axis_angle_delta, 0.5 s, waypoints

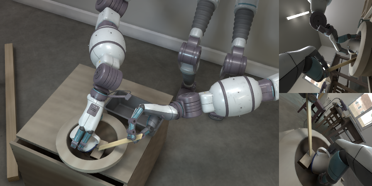R 761 -382 430, 7 -31 -95, 100 1 8, 74, tips 22 10 153, 29 106 154, 6 104 154. L 775 -182 539, 91 -23 -34, -6 74 -67, 0, tips 21 -47 153, 30 -67 154, 5 -66 154. Camera 1464 14 1483, -68 -18 -71, -31 95 5

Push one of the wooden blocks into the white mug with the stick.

right position: 0.0 0.0 0.1; rotation: -0.97 0.25 -0.05 0.4; gripper: 6.0; thumb: 0.0 2.9 -0.3; index: 0.0 -1.9 -0.1; middle: 0.1 -0.9 -0.2
left position: -0.2 -1.6 -0.7; rotation: 0.34 0.94 0.01 0.1; thumb: 0.0 -2.0 -0.8; index: -0.1 1.2 -0.5; middle: 0.1 0.9 -0.5
